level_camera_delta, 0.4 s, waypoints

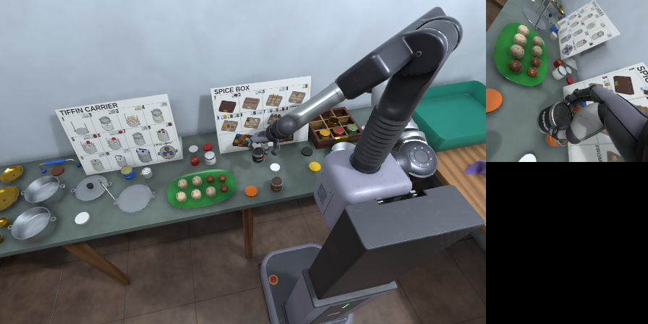R 43 786 678, 0 100 1, -88 0 47, 40, tips 12 13 104, 20 65 105, 5 65 105, -8 35 47. Base. Camera 916, -2 78 62, 100 2 0

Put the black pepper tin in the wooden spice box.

R658497591499500499485t502514498i499493499m500492498r500500501 B500500500
